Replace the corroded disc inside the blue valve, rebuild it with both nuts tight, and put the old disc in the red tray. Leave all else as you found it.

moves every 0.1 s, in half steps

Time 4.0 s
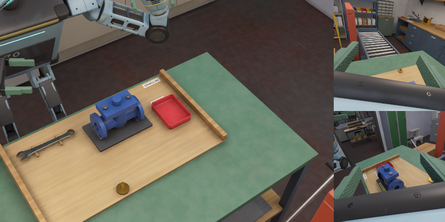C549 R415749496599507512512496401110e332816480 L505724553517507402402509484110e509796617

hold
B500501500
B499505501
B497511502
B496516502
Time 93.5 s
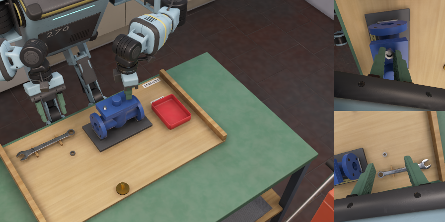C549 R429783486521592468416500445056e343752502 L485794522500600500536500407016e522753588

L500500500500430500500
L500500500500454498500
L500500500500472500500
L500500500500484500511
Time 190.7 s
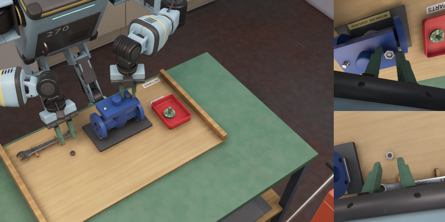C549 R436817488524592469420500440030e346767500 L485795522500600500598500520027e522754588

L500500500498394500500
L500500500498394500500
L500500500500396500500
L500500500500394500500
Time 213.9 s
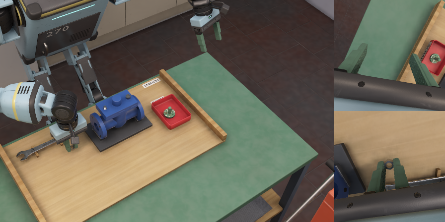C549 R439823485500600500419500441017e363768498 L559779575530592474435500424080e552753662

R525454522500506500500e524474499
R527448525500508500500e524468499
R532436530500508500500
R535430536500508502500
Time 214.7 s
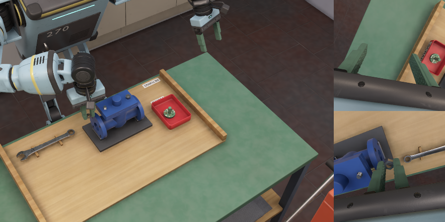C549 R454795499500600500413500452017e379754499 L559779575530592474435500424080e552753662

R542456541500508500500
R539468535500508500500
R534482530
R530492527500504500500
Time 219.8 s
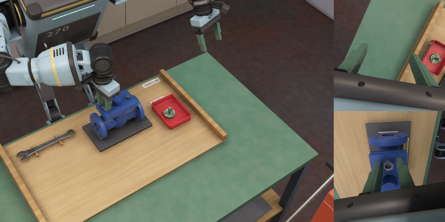C549 R465796509500600500422500563028e389752502 L559779575530592474435500424080e552753662

R500500500500396502500
R502500500500394500500
R500500500500394500500
R500500500500394500500
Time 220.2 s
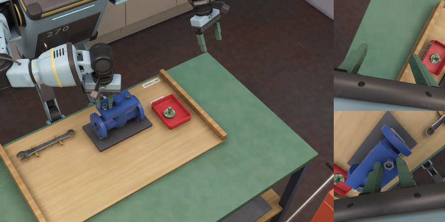C549 R465796509500600500401500488028e390754502 L559779575530592474435500424080e552753662

R500500500500394500500
R500500500500394502500e498498500
R500498500500396502500
R500498500500396500500
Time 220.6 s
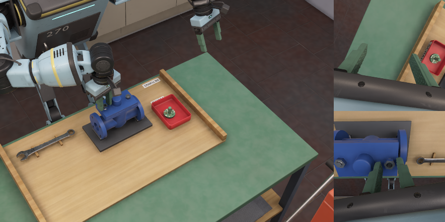C549 R465795509500600500440500420028e390754502 L559779575530592474435500424080e552753662

R500502500500396500500
R500500500500394500500
R500500502500394500500
R500500500500394500500
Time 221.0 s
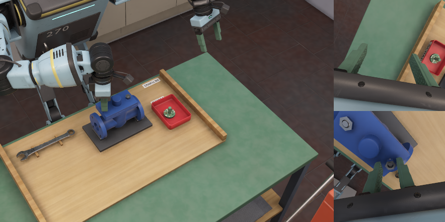C549 R465796509501600500517500401028e390755502 L559780575530592474435500424080e552753662

R500500500500394502500
R500500500500396502500
R500500500500396500500
R500500500500396500500
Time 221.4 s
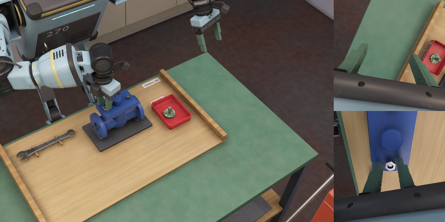C549 R465796509500600500583500444028e390756502 L559779575530592474435500424080e552753662

R500500500500396500500e500496500
R500500500500394502500
R500498500500394502500
R502498500500396500500
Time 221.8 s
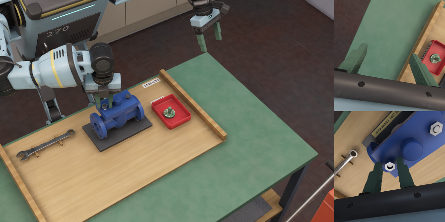C549 R465795509500600500598500521028e391756502 L559779575530592474435500424080e552753662

R500500500500396500500
R500500500500394500500
R500500500500402502500
R500500500500440502500
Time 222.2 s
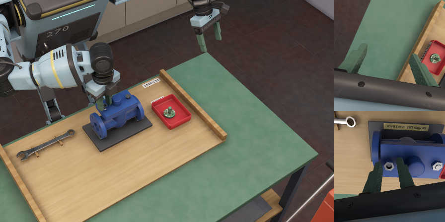C549 R465795509500600500559500581028e391757502 L559779575530592474435500424080e552753662

R500500500500478500500
hold
hold
R500500500500502500473
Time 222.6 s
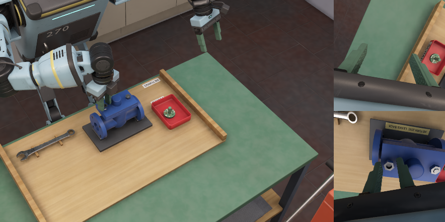C549 R465795509500600500555500584028e391757502 L559779575530592474435500424080e552753662

hold
hold
hold
R500500502500508500500e498490500
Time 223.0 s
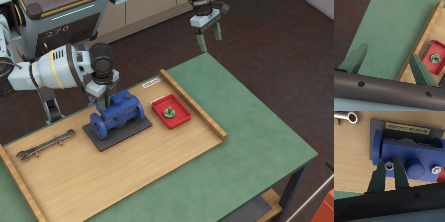C549 R465795509500600500556500583017e391757502 L559779575530592474435500424080e552753662

R500500502500546500500e494472501
R500500502500586500500
R500502502500606498500
R500502502500608498500
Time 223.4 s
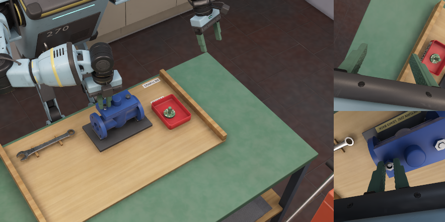C549 R465795509500600500591500542017e390754502 L559780575530592474435500424080e552753662

R500500500500610498500e498490500
R500500500500608500500
R498500500500608500500
R498500500500608498500
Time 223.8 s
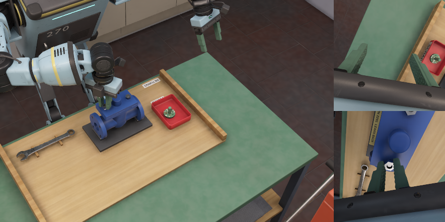C549 R466795509500600500587500451017e390752502 L559780575530592474435500424080e552753662

R498500500500608498500
R498500500500608500500e496490501
R496500501500610500500 Le499494504
R496500501500608500500
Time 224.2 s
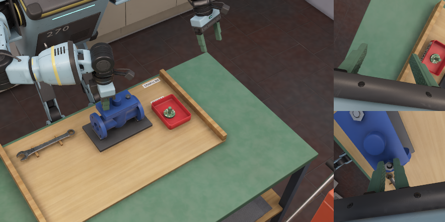C549 R466795509500600499523499403017e390750502 L559779575530592474435500424080e552752662

R496500503500608500500
R496500503500610500500
R496500503500610500500
R496500503500608500500
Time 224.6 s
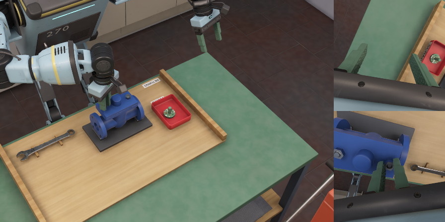C549 R466796509500600499443499418017e390749503 L559780575530592474435500424080e551752662

R496500503500608498500
R497500505502608498500e496490499
R497500505502610500500
R497500505502608500500
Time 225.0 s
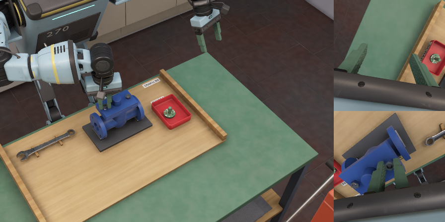C549 R466796509500600499401500486017e389747503 L559780575530592474435500424080e551752662

R497500505502608500500
R499500504502608500500
R499500504500610500500e499482504
R499500504500604500500
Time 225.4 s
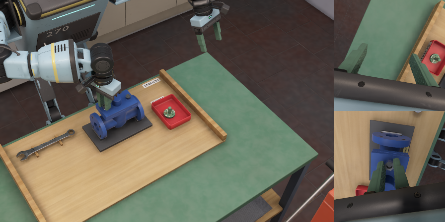C549 R465796509500600499423500564017e389744503 L559779575530592474435500424080e551752662

R499500504502580498500
R499500504502556498500
R501500504500536500500
R501500504500520500511
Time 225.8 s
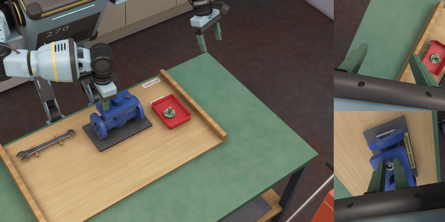C549 R465796509500600499453501588017e389743504 L559780575530592474435500424080e551752662

R501500504500510500500
hold
hold
R500500498502492500500
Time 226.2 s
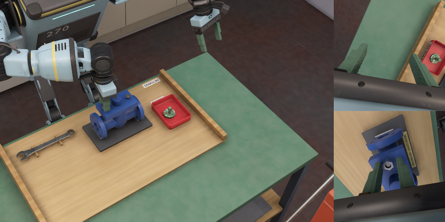C549 R465796509500600499455501589028e389743504 L559779575530592474435500424080e551752662

R500500498502454500500
R500500500500416500500
R500500500498398500500
R500500500500394502500
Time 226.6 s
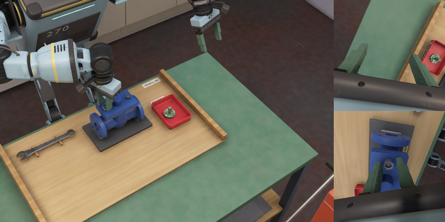C549 R465796509500600500411501546028e389745503 L559779575530592474435500424080e551752662

R500502500500394502500
R500500500500396500500
R498500500500396500500e500504498
R500500500500396500500
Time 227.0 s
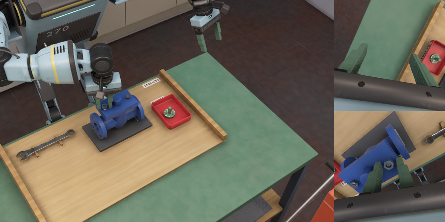C549 R465796509500600500405500468028e389747503 L559779575530592474435500424080e551752662

R500500500500396500500
R500500500500394502500
R500500500498394502500
R500500502500394500500
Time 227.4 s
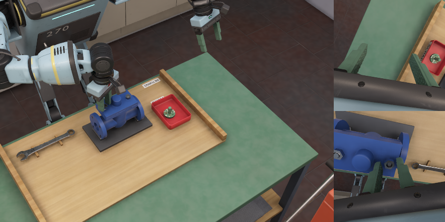C549 R465796509500600500458500409028e389749502 L559780575530592474435500424080e551752662

R500500502500394500500
R500500500500396500500e502502500
R500500500500396502500
R500500498500394502500
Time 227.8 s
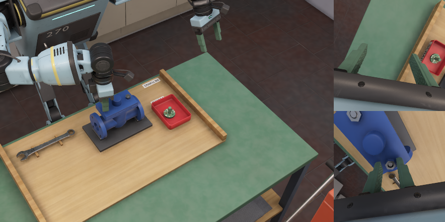C549 R465796509500600500536500407028e389751502 L559780575530592474435500424080e551752662

R502500500500394500500
R500502500500396500500
R500500500500394502500
R500500500500394502500e498498500
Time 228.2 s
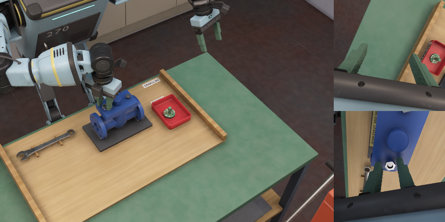C549 R465796509500600500593500462028e390753502 L559779575530592474435500424080e551752662

R500500500500394500500
R500498500500396500500
R500500500500396502500
R500500500500396502500
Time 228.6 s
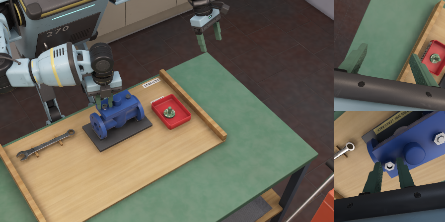C549 R465796509500600500592500540028e390753502 L559780575530592474435500424080e551752662

R500500500500396500500
R500500500500402500500
R500502500500438502500 L500500500
R500500500500480500500
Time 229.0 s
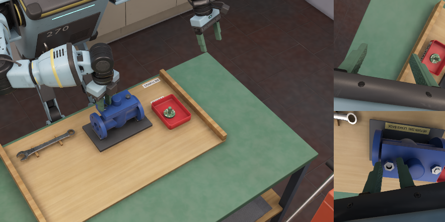C549 R465796509500600500556500583028e390755502 L559779575530592474435500424080e551752662

hold
R500500500500500500500
hold
R500500500500500500473
hold
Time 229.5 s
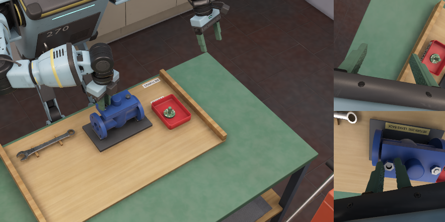C549 R465796509500600500555500583017e390755502 L559780575530592474435500424080e551752662

hold
hold
R502500502500508500500
R502500502500546500500
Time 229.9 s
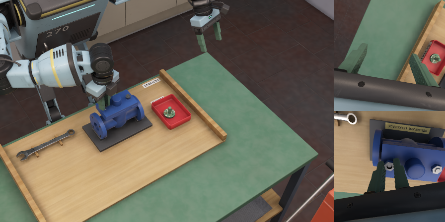C549 R465796509500600500557500582017e390755502 L559780575530592474435500424080e551752662

R500500502500588500500
R500500502500606498500e498488500
R500500500500608498500
R500500500500608498500
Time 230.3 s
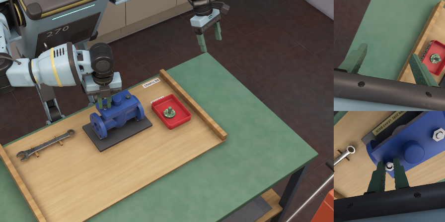C549 R465796509500600500599500512017e390753502 L559780575530592474435500424080e551752662

R500500500500610500500
R500500500500610500500
R498500500500608498500
R498500500500610498500
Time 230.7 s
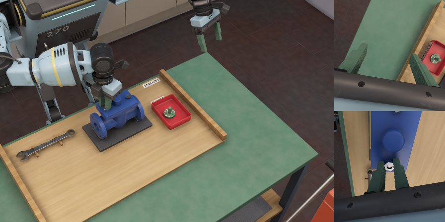C549 R466796509500600500575499434017e390752502 L559780575530592474435500424080e551752662

R496500501500608500500e496488501
R496500501500608500500
R496500501500608500500
R496500501500608500500
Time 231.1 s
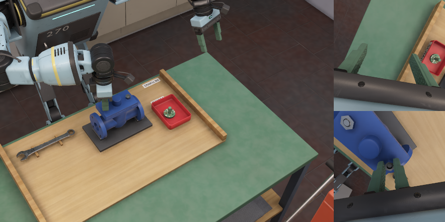C549 R466796509500600500503500400017e390750502 L559780575530592474435500424080e551752662

R496500503500608500500
R494500503500608500500
R494500503500610500500e496488501
R495500505500610500500
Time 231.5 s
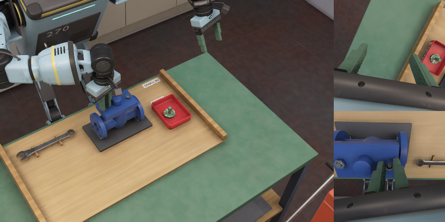C549 R466796509501600499428500431017e389749502 L559780575530592474435500424080e551752662

R497500505502608500500
R497500505502608500500
R497500505502608500500
R497500505502608500500e498488500
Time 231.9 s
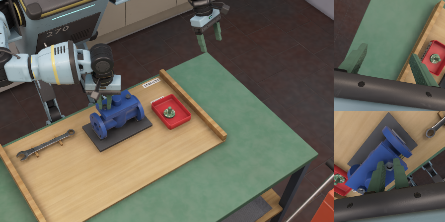C549 R466796509500600499400500507017e389747503 L559780575530592474435500424080e551752662

R497500505502608500500
R499500504500608500500
R499500504500606500500
R499500504500584498500
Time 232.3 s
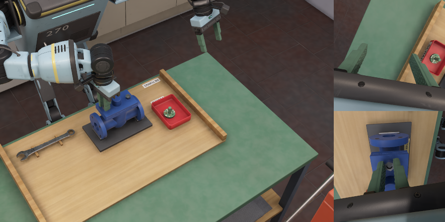C549 R465796509500600499435500576017e389745503 L559780575530592474435500424080e551752663

R501500504500556498500e498490502
R501500504502534500500
R501500504502522500511
hold
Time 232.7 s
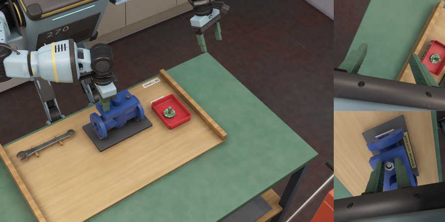C549 R465796509500600500455500589027e389744503 L559779575530592474435500424080e552753662

R500500502500502500500
R500500500
R500500500500492500500
R500500500500456500500
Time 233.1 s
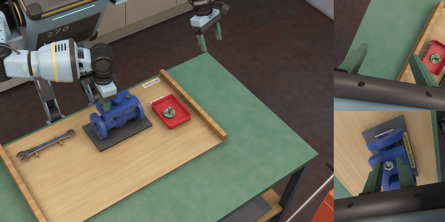C549 R465796509500600500454500589028e389744504 L559780575530592474435500424080e552753662

R500500500500416500500
R500500500500398500500
R500500500500394502500
R500500500500396502500e502504500
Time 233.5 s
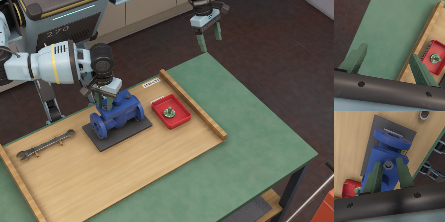C549 R465796509500600500404500527028e389746503 L559780575530592474435500424080e552753662

R500500500500396500500
R500500500500396500500
R500502500500396502500
R500500500500394502500
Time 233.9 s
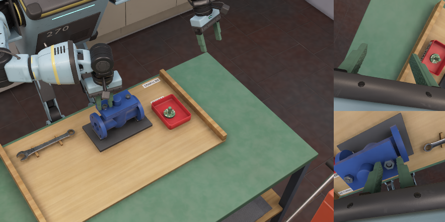C549 R465796509500600500414500449028e389748503 L559780575530592474435500424080e551752662

R500500500500394500500
R500500500500396500500
R500500500500396500500
R500500500500396500500e500498500
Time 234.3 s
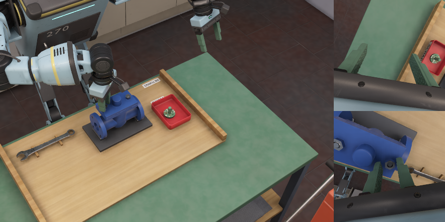C549 R465796509500600500476500403028e389750502 L559780575530592474435500424080e551752662

R500500500500394502500
R500498500500394502500
R500500500500396500500
R500500500500396500500
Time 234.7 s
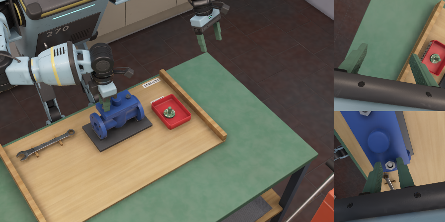C549 R465796509500600500554500416028e389751502 L559780575530592474435500424080e551752662

R500502500500394502500
R500500500500394500500
R500500500500396500500
R500500500500396502500
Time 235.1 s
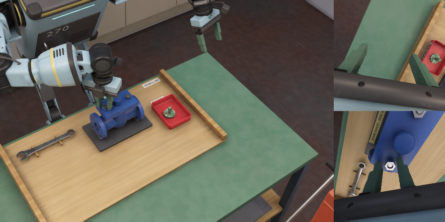C549 R465796509500600500598500480028e390753502 L559780575530592474435500424080e551752662

R500500500500394502500
R500500500500394500500e502502500
R500500500500396500500
R500500500500396502500
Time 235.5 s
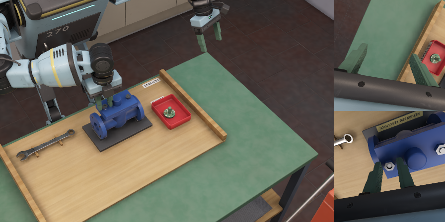C549 R465796509500600500582500558028e390754502 L559780575530592474435500424080e552752662

R500500500500402502500
R500500500500440500500
R500500500500480500500
hold
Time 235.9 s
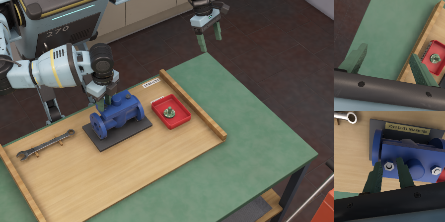C549 R465796509500600500555500583028e390755502 L559780575530592474435500424080e552752662

hold
R500500500500500500473
hold
hold
hold
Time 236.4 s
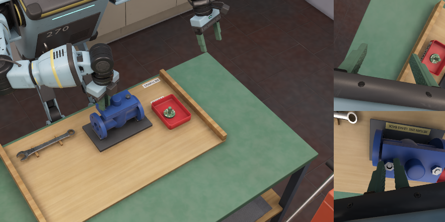C549 R465796509500600500555500583017e390755502 L559780575530592474435500424080e551752662

R500500502500508500500
R500500502500546500500
R500500502500588498500e498490500
R500500502500604498500
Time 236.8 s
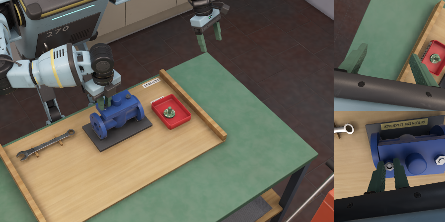C549 R465796509500600500581500559017e390754502 L559780575530592474435500424080e551752662

R500500500500606498500
R500500500500610500500
R500500500500610500500
R498500500500610498500
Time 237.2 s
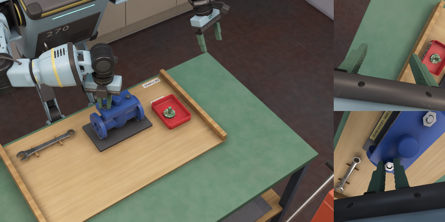C549 R466796509500600500598500481017e390753502 L559780575530592474435500424080e551752662

R498500500500610498500e498488500
R498500500500610498500
R498500500500608500500
R496500501500608500500
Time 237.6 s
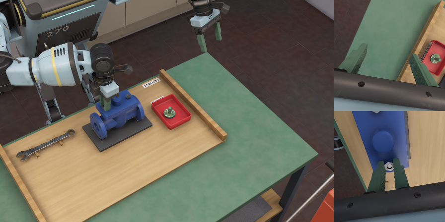C549 R466796509500600500552500415017e390751502 L559780575530592474435500424080e552752662

R496500501500610500500
R496500501500610500500
R496500503500608500500
R496500503500608500500e494486501
